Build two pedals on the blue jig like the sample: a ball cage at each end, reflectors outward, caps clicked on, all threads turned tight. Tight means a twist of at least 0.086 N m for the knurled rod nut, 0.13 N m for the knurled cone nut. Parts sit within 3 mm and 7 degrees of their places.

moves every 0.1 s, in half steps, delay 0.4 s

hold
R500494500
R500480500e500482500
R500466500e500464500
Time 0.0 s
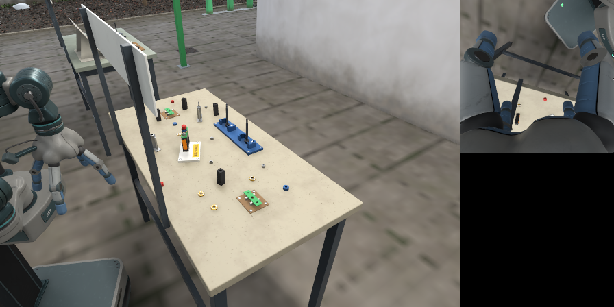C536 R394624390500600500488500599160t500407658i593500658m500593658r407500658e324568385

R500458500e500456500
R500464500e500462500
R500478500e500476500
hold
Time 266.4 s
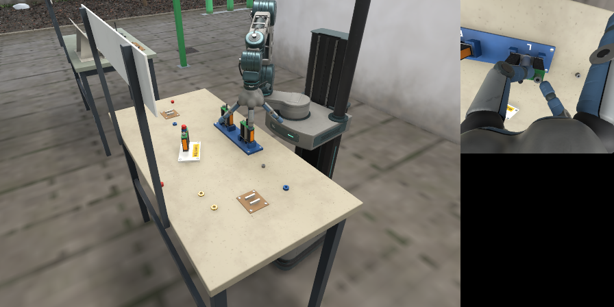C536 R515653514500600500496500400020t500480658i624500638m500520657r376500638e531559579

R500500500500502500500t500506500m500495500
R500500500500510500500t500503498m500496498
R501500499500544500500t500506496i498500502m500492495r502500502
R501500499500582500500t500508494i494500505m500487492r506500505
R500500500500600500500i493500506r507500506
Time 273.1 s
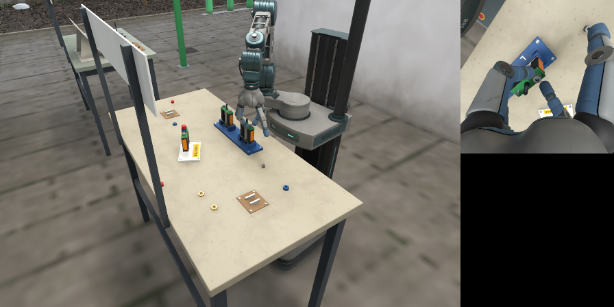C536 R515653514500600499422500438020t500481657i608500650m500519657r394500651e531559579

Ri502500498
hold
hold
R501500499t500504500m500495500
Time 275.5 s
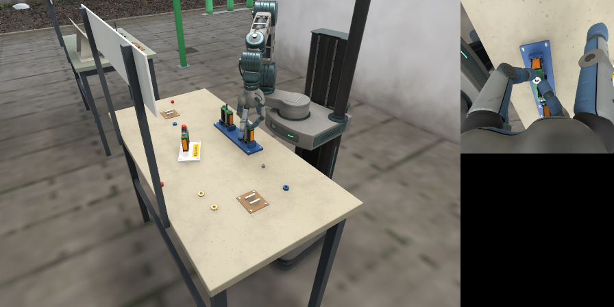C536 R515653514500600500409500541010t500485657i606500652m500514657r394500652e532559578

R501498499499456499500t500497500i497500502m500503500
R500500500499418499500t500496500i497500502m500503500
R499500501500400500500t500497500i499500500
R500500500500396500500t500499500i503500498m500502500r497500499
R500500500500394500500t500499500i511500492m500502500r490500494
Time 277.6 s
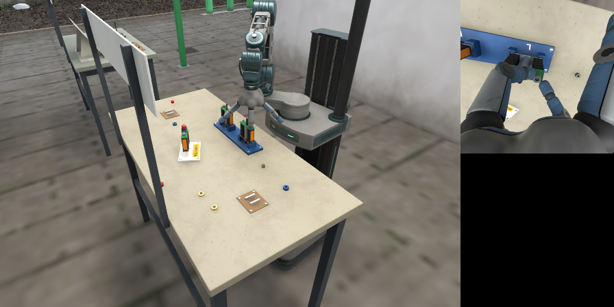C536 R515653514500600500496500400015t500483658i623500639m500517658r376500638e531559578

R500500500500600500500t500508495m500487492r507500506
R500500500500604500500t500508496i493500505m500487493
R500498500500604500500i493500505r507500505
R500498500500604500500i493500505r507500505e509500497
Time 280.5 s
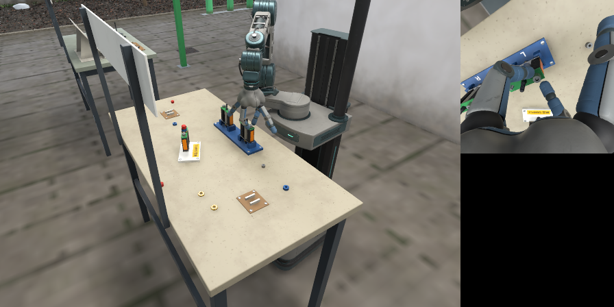C536 R515653514500600499443500418020t500480657i617500644m500520658r383500644e531559578

hold
Ri501500500
Rt500505500m500495500
R500500500500502500500
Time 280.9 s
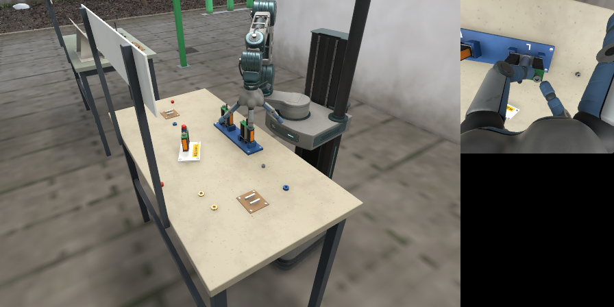C536 R515653514500600500496500400021t500480657i623500638m500520658r376500638e531559578

Rm500495500
R500500500500502500500t500505500m500495500
R500500500500524500500t500499500m500494500
R500500500500566500500t500503498i499500501m500495497
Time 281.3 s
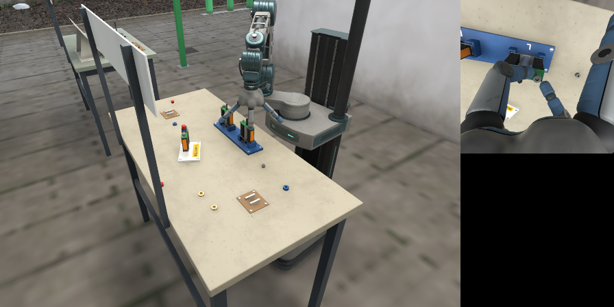C536 R515653514500600500497500400019t500481657i624500638m500519658r376500638e531559578

R500500500500594500500t500506496i497500503m500491494r503500502
R500500500500602500500t500509495i493500506m500488492r507500506
R500500500500604500500i493500506
R500500500499604499500i493500506m500489494r507500505e508502500
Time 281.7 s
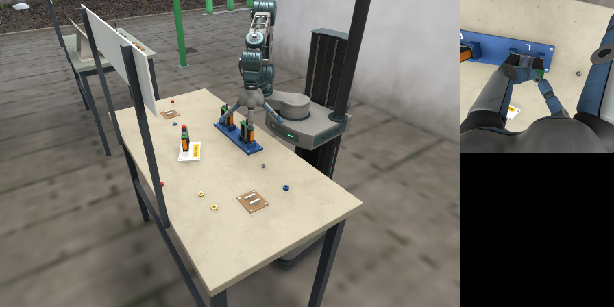C536 R515653514500600500489500401011t500485658i624500638m500515659r376500638e531559578

R500498500499604499500t500507497i493500505r507500505
R501498501500604500500i493500505r507500505
R500500497500604500500i493500505r507500505
R501500499500604500500i493500505r507500505
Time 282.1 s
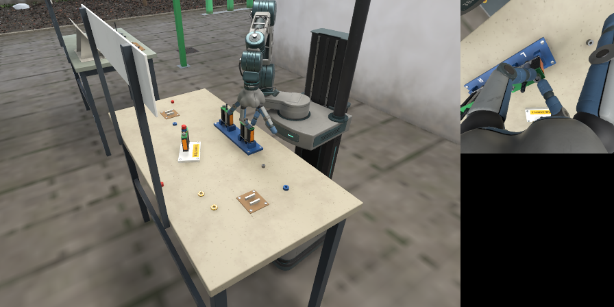C536 R515653514500600500425500434009t500485657i619500642m500514657r381500643e531559578

R500498500499580501500i493500505r507500504
R500500500500538500500i495500503m500488494r507500504
R500500500500510500500i499500500r507500504
Ri502500499r507500504
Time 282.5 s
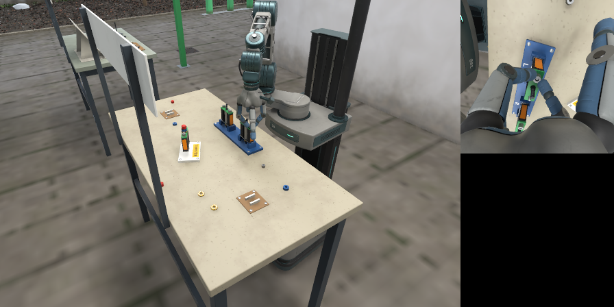C536 R515653514500600501400500505009t500485657i611500648m500514657r389500648e532559578

Ri499500500
Rt500503498i499500501m500494497r501500500
Rt500499500m500499500r496500498
R500498500500476500500t500498500m500502500
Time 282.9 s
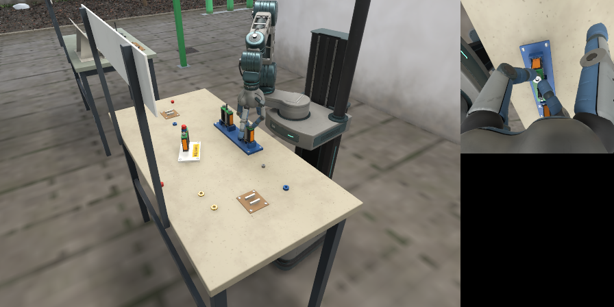C536 R515653514500600500409500541009t500486657i605500653m500514657r397500653e532559578

R500498500500434500500t500496500m500504500
R500500500500406500500r499500499
R500500500500396500500t500498500i501500499
R500500500500396500500i505500497m500502500r491500494
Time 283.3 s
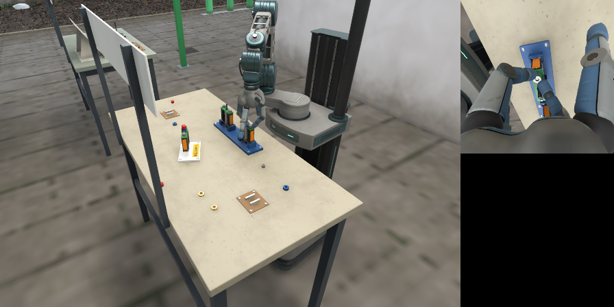C536 R515653514500600500409500541011t500485657i605500653m500515657r400500655e532559578

R500500500500396500500t500499501i512500491r486500491
R500500500500396500500i511500492r483500489
R500500500500396500500m500501500r487500490
R500500500501396501500i507500494r491500493
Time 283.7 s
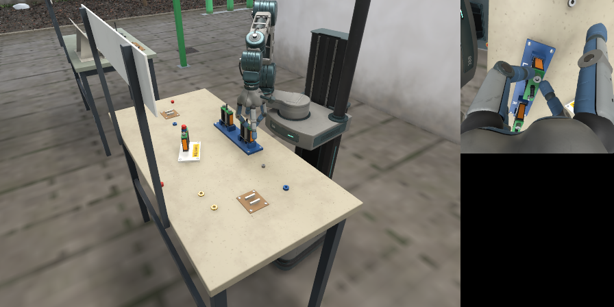C536 R515652514500600500404500472018t500481657i605500653m500518657r397500653e531559579

R500500500501396501500i508500493
R501500499500420500500
R500500500500460500500r498500498
R500500500r499500499
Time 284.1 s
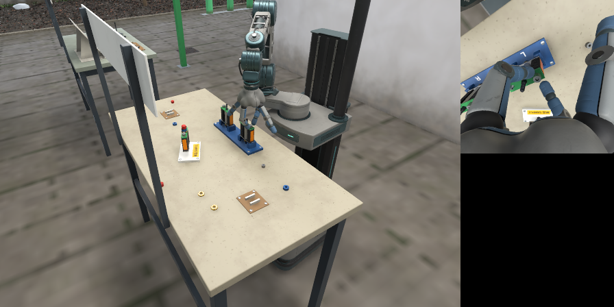C536 R515653514500600499443499418020t500480658i616500645m500519657r381500643e531559579

Ri501500499
hold
Rt500506500m500495500
hold
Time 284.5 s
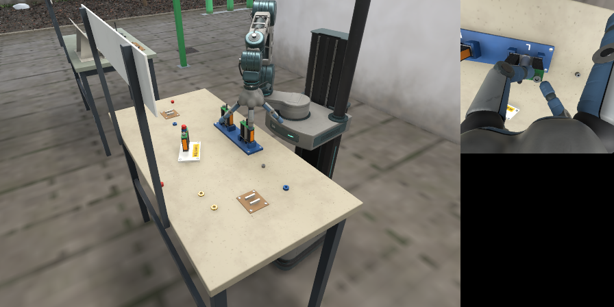C536 R515653514500600499496499400021t500480658i623500639m500520657r377500639e531559579

R500500500500502500500t500506500m500495500
Rt500501500m500495500
R500500500500524500500t500502499m500499500
R500500500500566500500t500505497i499500501m500495497r501500501
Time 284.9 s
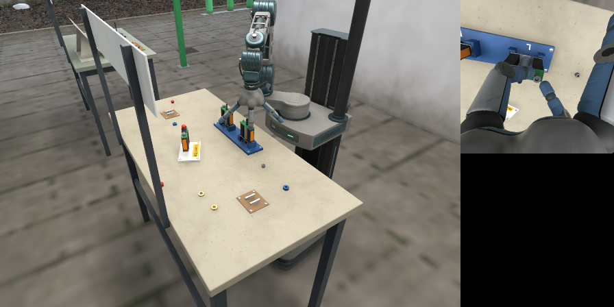C536 R515653514500600500496500400016t500483658i624500638m500518657r376500638e531559579

R500500500500594500500t500508496i495500505m500491495r505500504
R500500500500602500500t500510495i493500506m500487493r507500506
R499500499500604500500t500509496
R499500499500604500500t500508496i493500505r507500505e509500497
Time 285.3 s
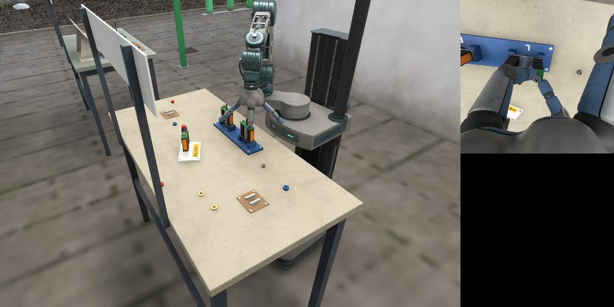C536 R515653514500600500474500404011t500485658i624500638m500515658r376500638e531559579

R500500500499604499500i493500505r507500505
R501500501499604499500i493500505r507500505
R499500499500604500500i493500505r507500505
R499500499500604500500i493500505r507500505
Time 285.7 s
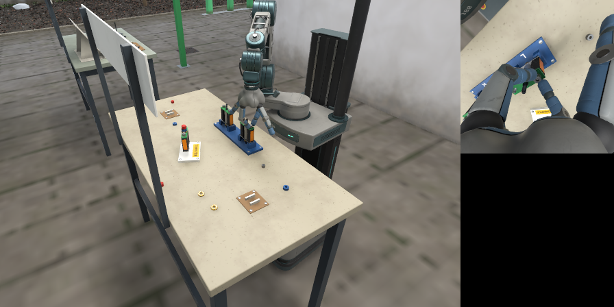C536 R515653514500600500419500441009t500486657i617500644m500514657r382500644e531559578

R500500500500580500500i493500504r507500504
R500500500500540500500i493500504r507500504
hold
Ri495500503r505500503
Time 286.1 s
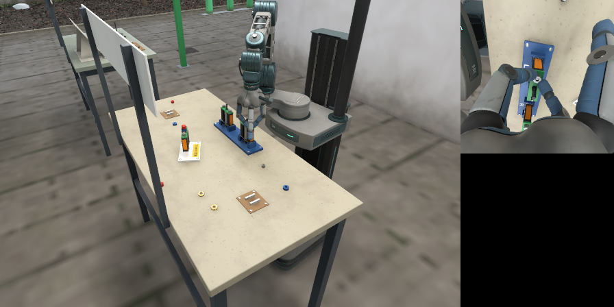C536 R515653514500600500401500515009t500486657i610500649m500514657r390500649e532559578

hold
Rt500504498i499500500m500494497r501500500
Rt500499500i502500499m500499500r498500499
R500500500500476500500t500498500m500502500
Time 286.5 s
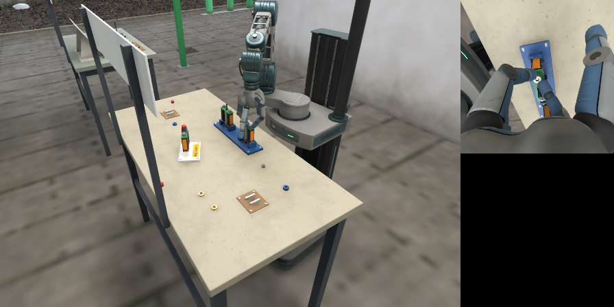C536 R515653514500600500409500541009t500486657i602500654m500514657r398500654e532559578

R500500500500434500500t500496500m500504500
R500500500500406500500t500496500m500504500
R500500500500396500500
R500500500500396500500t500498500i509500494m500502500r491500494
R500500500500396500500i513500492r487500492
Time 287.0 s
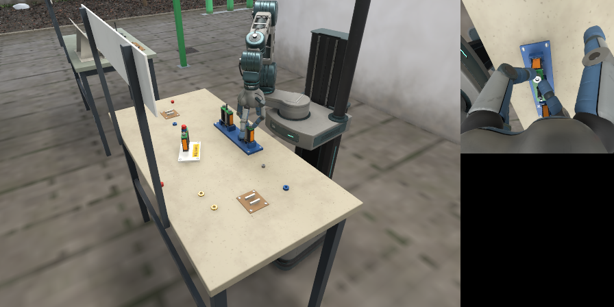C536 R515653514500600500406500535012t500484658i602500654m500516658r398500654e532559578

R500500500500396500500i517500488r486500491
R500500500500396500500i513500490r487500490
R500500500500396500500
R500500500500396500500i505500495r494500494
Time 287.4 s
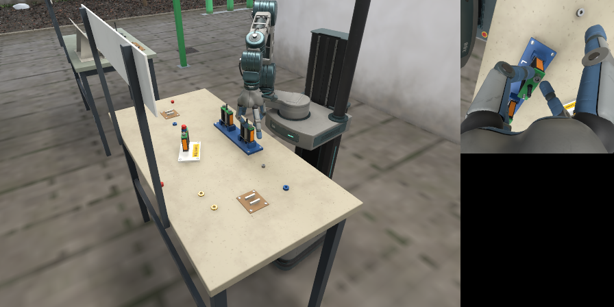C536 R515653514500600500407500463020t500481658i604500653m500519658r396500653e531559578

R500500500501418501500r496500496
R500500500501460501500
Ri502500498
Ri501500499r499500499
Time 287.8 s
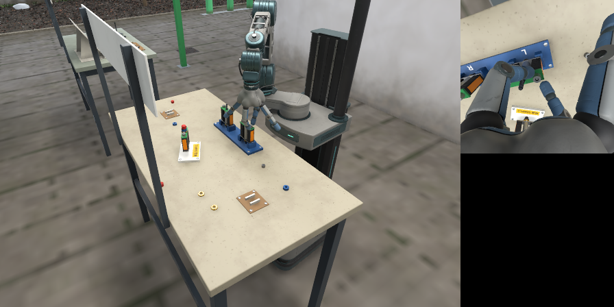C536 R515653514500600499460500408020t500480658i620500642m500520658r380500642e531559579

hold
Rt500505500m500495500
hold
R500500500500502500500t500505500m500495500
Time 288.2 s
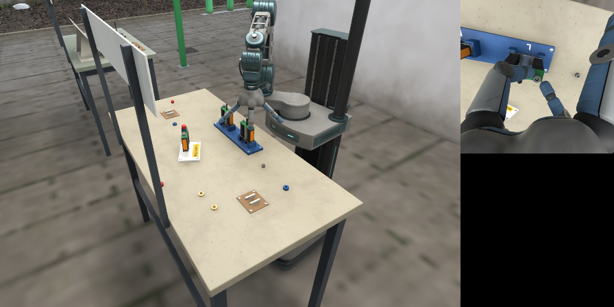C536 R515653514500600500497500400020t500480658i623500639m500520658r377500639e531559578

Rt500505500m500495500
R500500500500524500500t500501499m500499499
R500500500500566500500t500504498i499500501m500494497
R500500500500594500500t500506496i495500504m500490494r503500503
R500500500500602500500t500509495i493500506m500487493r507500506
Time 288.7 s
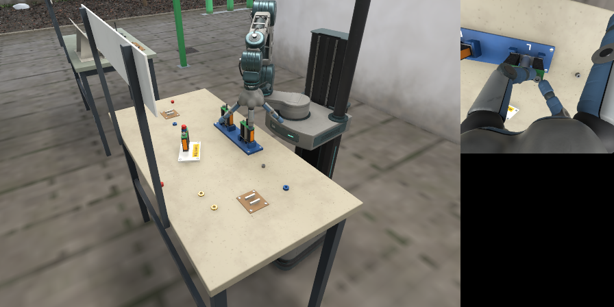C536 R515653514500600500496500400012t500484658i624500638m500516658r376500638e531559578

R500498500500604500500t500508496r507500506
R500498500499604499500i493500505r507500506
R500500500499604499500i493500505r507500505e510500499
R500500500500604500500i493500505r507500505
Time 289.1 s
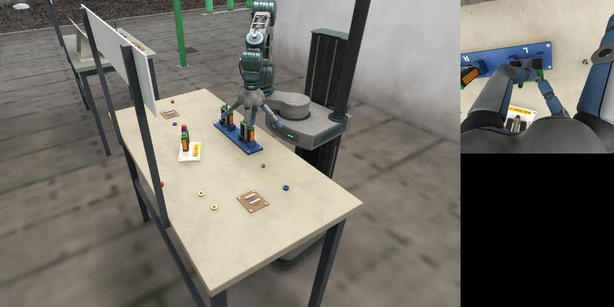C536 R515653514500600500456500410010t500485658i623500639m500515657r377500639e531559578

R500498500500604500500i493500505r507500505
R499500499500604500500i493500505r507500505
R500500500500580500500i493500504r507500504
R500498500499540501500i493500504r503500502
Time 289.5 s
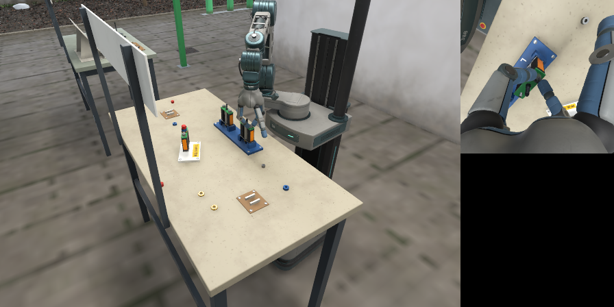C536 R515653514500600500406500467009t500486657i614500646m500514657r385500646e531559578

hold
R500500500i495500503r502500501
Ri496500502r501500501
Rt500504498i499500500m500494497
